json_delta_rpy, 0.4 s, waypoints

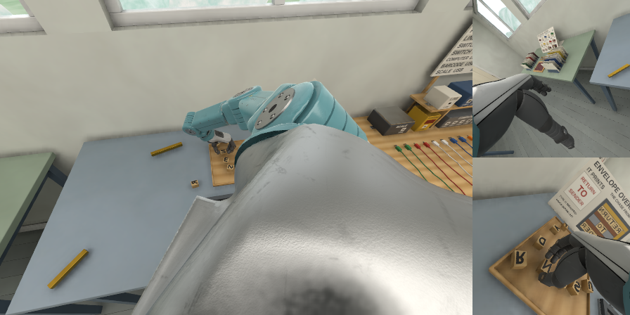R 303 -593 31, -1 0 -100, -83 -56 0, 32, tips 15 24 124, 24 70 125, 6 70 125. L 407 309 380, 0 0 -100, -100 0 0, 96, tips 15 12 123, 21 -106 124, 4 -106 125. Base. Head -70 51. Camera 48 -72 686, 22 -60 -77, -94 -34 0

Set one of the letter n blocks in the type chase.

{"right": {"position": {"x": 1.3, "y": -0.6, "z": 0.0}, "rotation": {"roll": -0.2, "pitch": -0.1, "yaw": 0.1}, "grip": 0.22, "thumb": {"thumb_x": -0.9, "thumb_y": 2.6, "thumb_z": 0.1}, "index": {"index_x": 0.0, "index_y": -5.4, "index_z": 0.0}, "middle": {"middle_x": 0.0, "middle_y": -7.3, "middle_z": 0.1}}, "left": {"position": {"x": -0.1, "y": 0.0, "z": 0.1}}, "base": {"forward": -0.1, "left": 0.0, "turn_left": 0.0}}
